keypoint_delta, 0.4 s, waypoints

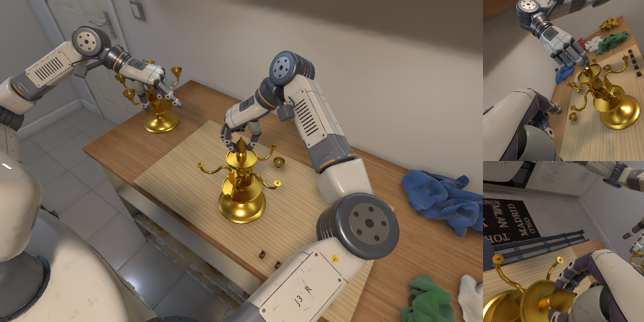R -5 471 482, 0 100 -1, -100 0 2, 25, tips 15 27 124, 24 66 125, 6 68 125, -10 40 64, -21 39 58. L -224 437 610, 28 96 -6, -94 28 21, 64, tips 15 8 124, 15 -99 126, 6 -43 74, -10 -40 66, -22 -39 59. Base. Camera 1603, -1 74 67, 100 1 0

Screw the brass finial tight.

R498499499482501486523501517t502519494i498490497m500490497r500500495l500500496 L500500500504498499495501501t500500500i500498499m500500500r500500500l500500500 B500500500
